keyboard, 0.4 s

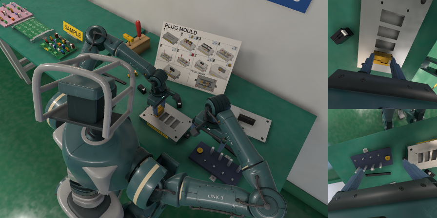R 179 760 445, 0 100 0, -77 0 63, 110. L -4 879 682, 2 100 -1, -63 1 -78, 44. Base. Camera 944, 2 79 61, 100 -2 0

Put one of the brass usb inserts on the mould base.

L> f7 x10
